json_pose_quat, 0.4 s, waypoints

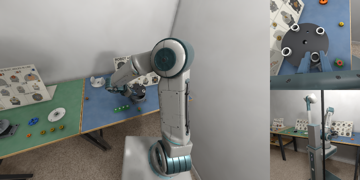R 448 174 120, 38 -55 -74, -83 -56 -1, 22. Base. Head 2 48. Camera 2 153 644, 67 2 -74, 4 -100 0
{"arm": {"position": [0.448, 0.174, 0.120], "rotation": [0.166, 0.823, -0.439, 0.319], "gripper": 0.022}, "base": [0.000, 0.000, 0.000], "head": [0.035, 0.837]}

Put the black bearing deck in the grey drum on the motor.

{"arm": {"position": [0.445, 0.173, 0.094], "rotation": [0.168, 0.827, -0.436, 0.313], "gripper": 0.001}, "head": [0.034, 0.835]}
